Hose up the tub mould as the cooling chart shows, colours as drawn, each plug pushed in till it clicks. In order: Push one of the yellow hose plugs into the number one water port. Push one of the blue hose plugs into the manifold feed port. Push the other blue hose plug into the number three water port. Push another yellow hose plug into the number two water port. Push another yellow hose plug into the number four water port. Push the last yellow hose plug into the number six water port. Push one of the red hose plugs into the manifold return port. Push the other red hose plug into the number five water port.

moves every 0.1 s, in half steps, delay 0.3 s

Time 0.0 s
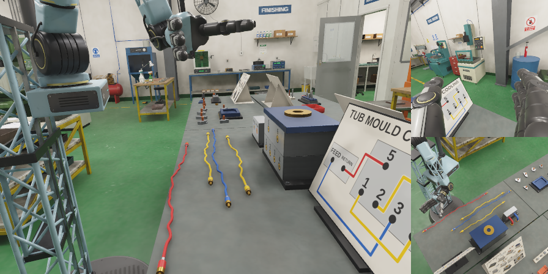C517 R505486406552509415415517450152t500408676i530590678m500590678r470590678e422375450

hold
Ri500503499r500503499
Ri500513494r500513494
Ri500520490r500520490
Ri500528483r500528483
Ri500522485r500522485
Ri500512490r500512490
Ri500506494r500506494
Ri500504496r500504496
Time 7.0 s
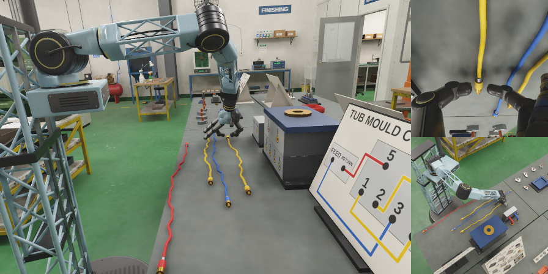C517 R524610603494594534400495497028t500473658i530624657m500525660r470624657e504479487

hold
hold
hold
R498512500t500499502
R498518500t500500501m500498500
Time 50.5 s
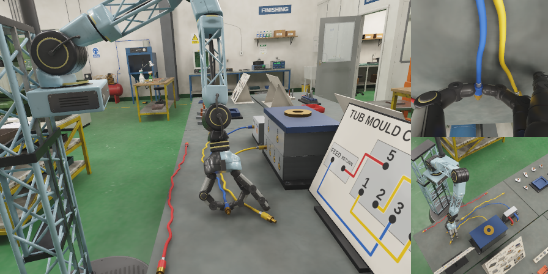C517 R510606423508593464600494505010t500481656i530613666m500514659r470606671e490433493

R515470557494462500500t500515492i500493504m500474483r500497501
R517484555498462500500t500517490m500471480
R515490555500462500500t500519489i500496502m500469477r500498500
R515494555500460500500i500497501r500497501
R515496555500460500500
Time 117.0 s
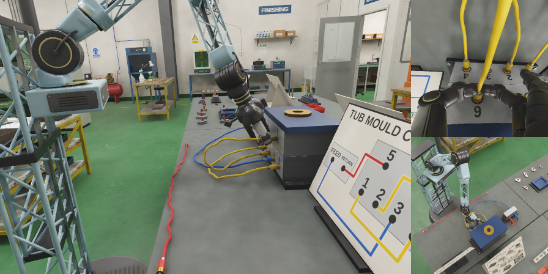C517 R551577481546588508494495600003t500485656i530595676m500512659r470594677e475412504

R516500501t500518489i500503499m500470479r500503498
R508502502t500508495i500514493m500484490r500515492
R504502500t500496500i500524486m500503499r500522487
R504502500t500491501i500521486m500510501r500525483
Rt500491502i500517487m500511502r500518487
R500500500t500497502m500506502r500510492
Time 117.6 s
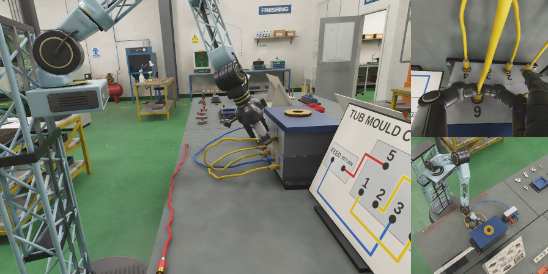C517 R551577481547588508493495600005t500484657i530608670m500512659r470607670e474412505

R490486500t500498501i500508493m500503501
R478468503500498500500t500497500i500504497m500503500r500501499
R461450512500494500500
R443444525500488502500
R430458545500480502500
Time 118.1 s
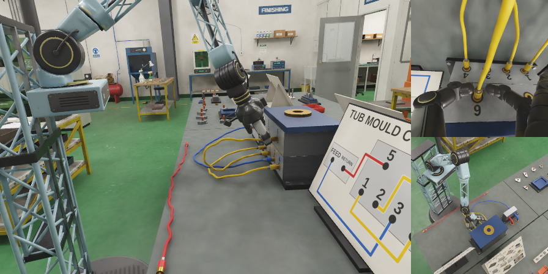C517 R549574481546588508493495600022t500477658i530624657m500522660r470624657e472409503

R425480566500470504500
R428504577498464504500
R434516583498462504500
R434524583500462504500e492506538
R434524583500462504500
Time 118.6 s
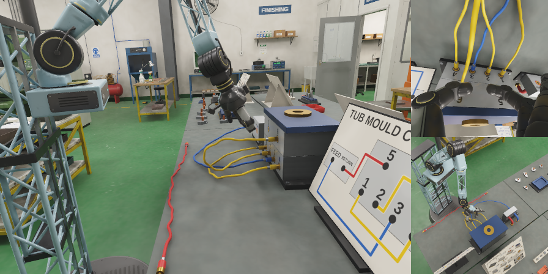C517 R532565494542589517472495596026t500474658i530625657m500524660r470625657e461398506

R434524581498460504500
R436524583498460504500
R436524583498462504500
R436524583498462504500
R434522581498462504500
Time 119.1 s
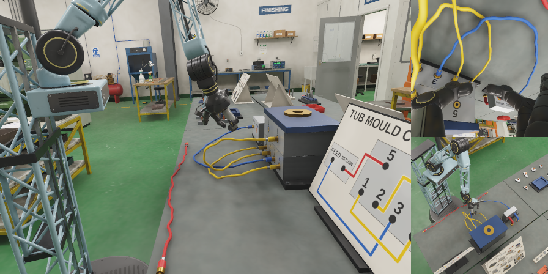C517 R514572516532591528441495580026t500474658i530625657m500524660r470625657e458400516

R434522581498462504500
R436524581498462504500
R436524583498460502500
R436522583498460502500e482516551
R436522583498462502500
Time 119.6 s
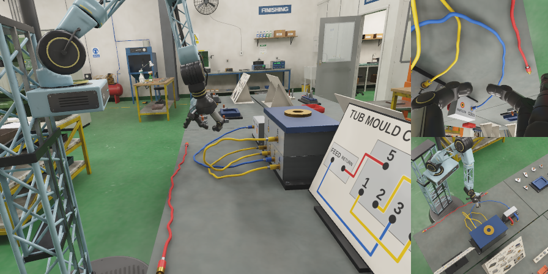C517 R497578538518592535417495556026t500474658i530625657m500524660r470625657e455403527

R436522583498462502500
R436524581496462502500
R436528581496462502500
R438536579498464502500
R447550569498468500500
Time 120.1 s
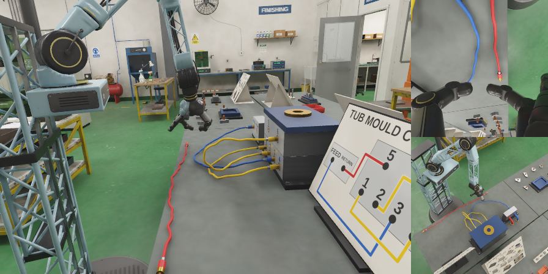C517 R479584559504593536403495524026t500474658i530625657m500524660r470625657e449407540

R460562552498476500500
R477558529500486500500
R492544510
R500524498
hold
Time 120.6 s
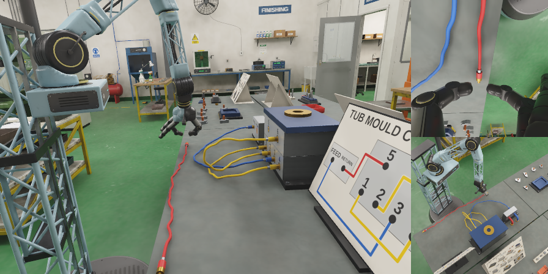C517 R467597575495594534400495499026t500474658i530625657m500524660r470625657e448418554

R502500500
R500500500
hold
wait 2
R500506504
R501512512
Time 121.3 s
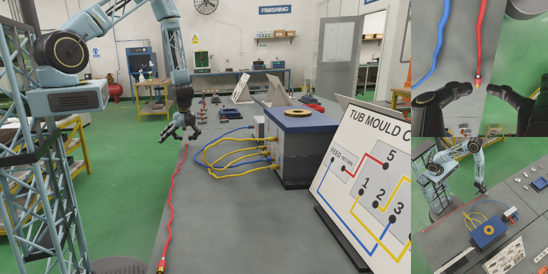C517 R467601575495594534400495499026t500474658i530625657m500524660r470625657e449422556

R499524518500502500500
R499532520
R499536516
R501536512
R500530504e501530520
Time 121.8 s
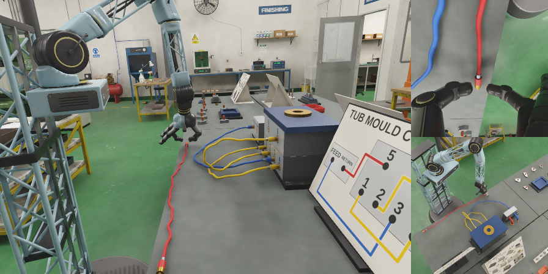C517 R467605578495594534400495499026t500474658i530625657m500524660r470625657e450426559

R500520500e499522516
R500508500500502500500e498510508
hold
Rt500498501
hold
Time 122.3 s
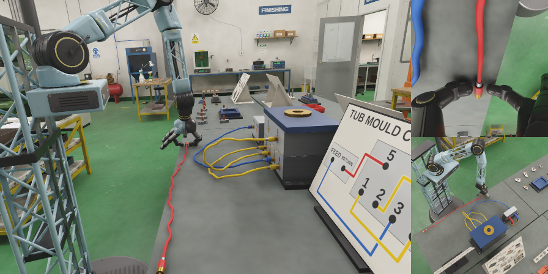C517 R467611580495594534400495500026t500475657i530625657m500524660r470625657e450432563

R498506498t500498502
R500510498t500498502
R500516498t500500502m500498500
Rt500503502m500495500
hold
Rm500496501
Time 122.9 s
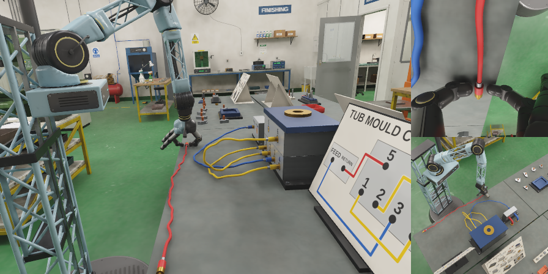C517 R467612580496594534400496500024t500476656i530625657m500523659r470625657e450433564

Rm500496501
R494514498t500501502m500496501
Rt500502502m500496501
Rm500496501
Rt500501501i500499501m500495498r500499501
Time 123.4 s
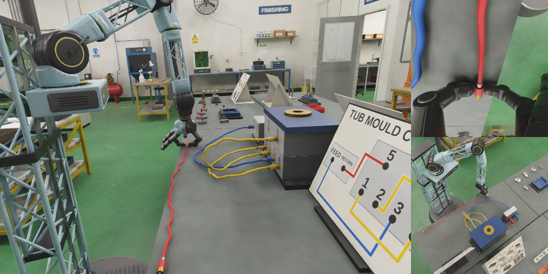C517 R467612580496594534400496500016t500478656i530625657m500517659r470625657e449433564

Rt500509496i500494505m500482490r500493506
Rt500517491i500493506m500472480
Rt500519491i500492506m500470479r500493506
Rt500520491i500492506m500469479r500492506
Ri500492506r500492506
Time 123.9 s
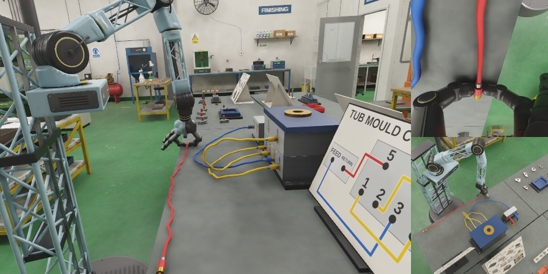C517 R467612580496594534400496500010t500480654i530619661m500514657r470619662e450433564

Ri500492505r500492506
Ri500492505r500492505
Ri500492505m500469478r500492505
Ri500492505r500494504
R494510498i500492505r500493504
